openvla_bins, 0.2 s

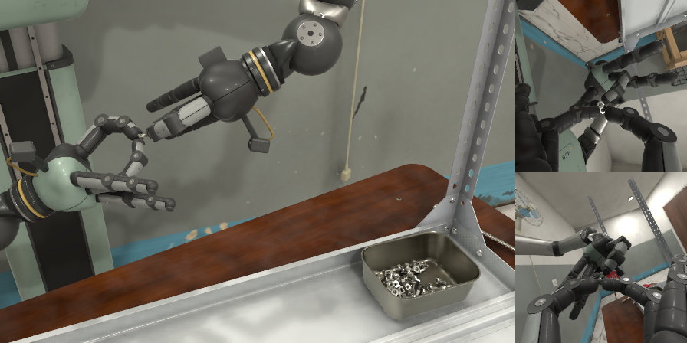R -147 -44 674, 87 -48 -5, 38 74 -56, 4, tips 0 -13 129, 23 96 135, 0 8 129, -23 96 135. L -138 -49 674, -88 47 5, 7 24 -97, 5, tips 0 14 129, 23 -95 135, 0 -9 131, -23 -95 135. Camera 1313, 0 -84 -54

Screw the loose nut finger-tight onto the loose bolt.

128 128 128 128 128 128 0 128 128 128 128 128 128 128 128 128 128 128 128 128 128 128 53 167 133 4 128 128 128 128 128 128 128 128 128 128 128 128
